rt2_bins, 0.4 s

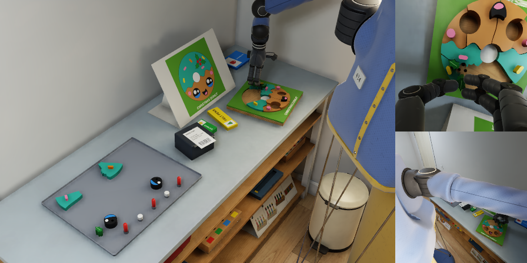R 160 -824 63, -1 1 -100, 53 85 1, 7, tips 0 -17 160, 15 14 160, -15 11 160. Camera 851 950 1276, -18 -76 -63, -98 22 1

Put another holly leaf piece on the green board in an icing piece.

0 131 128 127 128 128 128 255 128 128 128 128 128 128 128 128 128
